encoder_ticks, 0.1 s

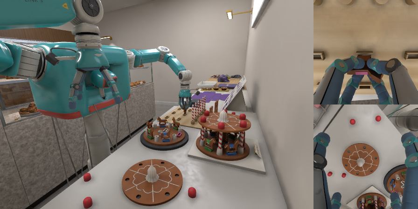R joints 78 71 -51 129 107 -100 -13, 334 -246 1136, 0 -1 -100, 0 100 -1, 126, tips 0 -73 123, 72 0 123, 0 72 123, -72 0 123. L joints 64 88 -89 112 -93 60 -13, 371 441 913, 0 0 -100, 64 -77 0, 11, tips 0 12 123, 12 0 123, 0 -13 122, -12 0 124. Torso joints 515. Base. Camera 671 -536 1224, -45 85 -27, 89 45 -5
2932,2859,1463,3519,3263,911,1902,126,0,-73,123,72,0,123,0,72,123,-72,0,123,2774,3054,1035,3320,988,2725,1903,11,0,12,123,12,0,123,0,-13,122,-12,0,124,515,0,0,2048

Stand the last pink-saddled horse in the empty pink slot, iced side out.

2932,2859,1463,3519,3262,911,1901,126,0,-73,123,72,0,123,0,72,123,-72,0,123,2805,3061,1056,3355,1000,2762,1888,0,0,6,120,4,0,119,0,-6,119,-2,0,119,516,0,0,2048
